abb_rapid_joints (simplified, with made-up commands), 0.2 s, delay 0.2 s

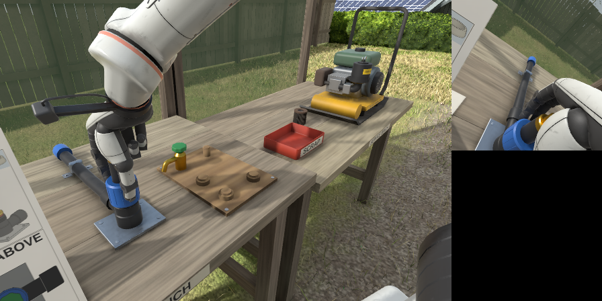R joints -31 0 122 -35 29 32, 536 257 113, 0 -1 -100, 98 22 -1, 61, tips 21 25 177, 34 107 178, 9 108 178, -14 57 94, -30 56 85. Torso joints 398. Base. Camera 41 266 427, 79 -39 -48, -44 -90 0
MoveAbsJ [-30.9,0.3,121.8,-34.9,29.3,32.2], v10, fine, tool0;
g_MoveTo 60.9;
Set_thumb [21.2,25.4,176.6];
Set_index [34.0,107.2,178.1];
Set_middle [8.9,107.9,178.3];
Set_ring [-13.8,57.1,94.0];
Set_little [-30.5,55.6,84.6];
Set_torso [397.6];
Set_base [0.0,0.0,0.0];

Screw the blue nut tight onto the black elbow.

MoveAbsJ [-25.7,0.1,122.2,-4.4,24.1,-9.1], v800, fine, tool0;
g_MoveTo 60.4;
Set_thumb [21.1,25.7,176.6];
Set_index [34.0,106.9,178.1];
Set_middle [8.9,107.7,178.2];
Set_ring [-13.8,57.1,94.1];
Set_little [-30.2,55.6,84.7];
Set_base [-0.1,0.0,0.0];
